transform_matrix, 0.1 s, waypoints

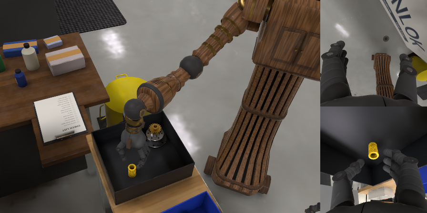R 720 -489 96, 26 7 -96, -8 100 4, 46, tips 0 -32 145, 23 31 147, 0 32 147, -23 31 147. L 699 237 138, 0 0 -100, 0 -100 0, 126, tips 0 76 145, 23 -74 147, 0 -74 147, -23 -74 147. Camera 1329 -204 1125, -65 -20 -73, -35 93 5
right matrix: -0.963 -0.085 0.256 0.720 -0.070 0.995 0.065 -0.489 -0.261 0.045 -0.964 0.096; gripper: 0.046; thumb: 0.000 -0.032 0.145; index: 0.023 0.031 0.147; middle: 0.000 0.032 0.147; ring: -0.023 0.031 0.147
left matrix: 1.000 0.001 0.000 0.699 0.001 -1.000 0.000 0.237 0.000 0.000 -1.000 0.138; gripper: 0.126; thumb: 0.000 0.076 0.145; index: 0.023 -0.074 0.147; middle: 0.000 -0.074 0.147; ring: -0.023 -0.074 0.147

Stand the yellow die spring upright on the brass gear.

right matrix: -0.960 -0.086 0.266 0.731 -0.073 0.996 0.059 -0.487 -0.269 0.037 -0.962 0.096; gripper: 0.048; thumb: 0.000 -0.033 0.145
left matrix: 1.000 0.001 0.000 0.699 0.001 -1.000 0.000 0.239 0.000 0.000 -1.000 0.138
